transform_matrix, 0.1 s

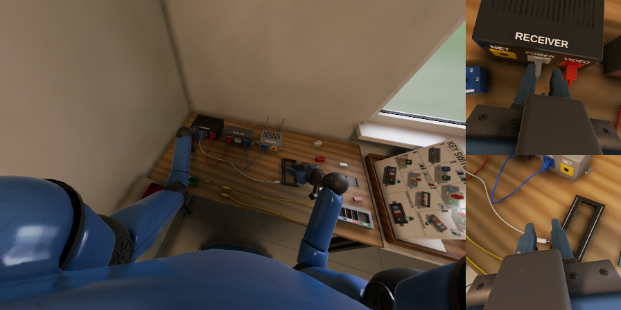R 520 -200 157, 61 43 -67, 57 -82 0, 25. L 748 306 71, 70 -10 -71, -14 -99 0, 24. Base. Camera 104 11 788, 58 9 -81, 15 -99 0
right matrix: 0.550 0.572 0.609 0.520 0.381 -0.820 0.427 -0.200 0.743 -0.003 -0.669 0.157; gripper: 0.025
left matrix: 0.705 -0.141 0.696 0.748 -0.101 -0.990 -0.098 0.306 0.702 -0.001 -0.712 0.071; gripper: 0.024
base: 0.000 0.000 0.000

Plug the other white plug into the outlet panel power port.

right matrix: 0.549 0.572 0.609 0.519 0.381 -0.820 0.427 -0.200 0.744 -0.002 -0.668 0.157
left matrix: 0.692 -0.237 0.682 0.716 -0.169 -0.972 -0.166 0.269 0.702 0.000 -0.712 0.086
